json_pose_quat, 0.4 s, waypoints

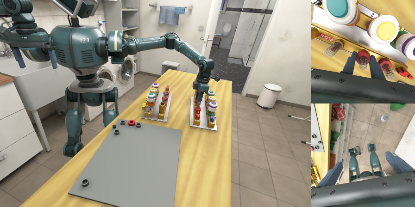R 347 -63 1152, 0 0 -100, 0 -100 0, 110. L 247 672 931, -1 0 -100, 100 -9 -1, 33. Base. Camera 1007 332 1383, -84 11 -52, 9 99 6
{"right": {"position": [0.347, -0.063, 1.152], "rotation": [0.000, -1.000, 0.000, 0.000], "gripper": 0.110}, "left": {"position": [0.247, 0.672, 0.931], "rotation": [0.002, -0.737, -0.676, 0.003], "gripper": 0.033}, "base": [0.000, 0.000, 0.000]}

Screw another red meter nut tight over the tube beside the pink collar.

{"left": {"position": [0.247, 0.672, 0.922], "gripper": 0.000}}
